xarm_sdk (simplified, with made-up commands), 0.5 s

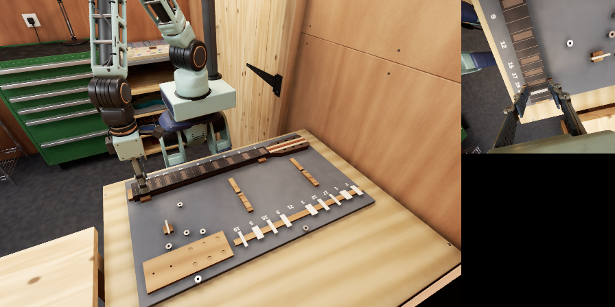R 335 -283 66, 0 0 -100, 100 -6 0, 52. Base. Camera 879 -261 561, -69 35 -64, 46 89 -1
arm.set_servo_cartesian([335.4, -282.5, 65.7, -179.9, 0.0, 86.7])
arm.set_gripper_position(318)
base.move(0.0, 0.0, 0.0)

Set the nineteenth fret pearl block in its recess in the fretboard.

arm.set_servo_cartesian([396.5, -242.4, 87.0, -180.0, 0.0, 86.7])
arm.set_gripper_position(336)
base.move(0.0, -0.1, 0.0)
